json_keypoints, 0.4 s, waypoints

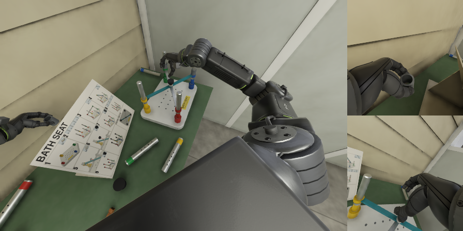R 564 -246 317, 30 25 -92, 94 8 33, 49, tips 12 9 104, 20 70 106, 5 69 106, -8 34 55, -18 33 50. L 617 305 223, 18 -64 -74, -96 -28 1, 27, tips 12 -19 104, 20 -58 105, 5 -59 105, -8 -36 47, -18 -35 43. Base. Camera 116 -35 652, 49 -28 -82, -49 -87 0
{"right": {"points": [528.0, -276.6, 427.2, 531.5, -249.2, 305.4, 596.0, -243.4, 327.9], "thumb": [12.4, 8.6, 104.4], "index": [19.8, 70.1, 105.6], "middle": [5.0, 69.4, 105.5], "ring": [-7.9, 34.3, 55.3], "little": [-18.0, 33.0, 49.9]}, "left": {"points": [595.5, 382.0, 312.8, 594.5, 298.4, 223.6, 639.9, 311.5, 223.3], "thumb": [12.3, -18.5, 104.4], "index": [20.2, -57.6, 105.5], "middle": [5.1, -59.2, 105.2], "ring": [-8.1, -35.9, 46.7], "little": [-18.3, -35.1, 42.5]}, "base": [0.0, 0.0, 0.000]}

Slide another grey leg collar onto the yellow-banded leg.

{"right": {"points": [527.7, -276.9, 427.1, 531.1, -249.8, 305.3, 595.7, -244.0, 327.7], "thumb": [12.5, 8.6, 104.3], "index": [19.8, 69.4, 105.6], "middle": [5.0, 69.5, 105.5], "ring": [-7.9, 34.3, 55.4], "little": [-17.8, 33.0, 49.9]}, "left": {"points": [595.4, 382.2, 354.3, 601.5, 300.3, 265.4, 632.6, 309.2, 265.2], "thumb": [13.2, -37.5, 99.5], "index": [19.0, -48.7, 103.4], "middle": [4.9, -49.5, 102.2], "ring": [-8.3, -35.2, 47.3], "little": [-18.1, -35.1, 42.5]}, "base": [-0.1, 0.3, 0.000]}
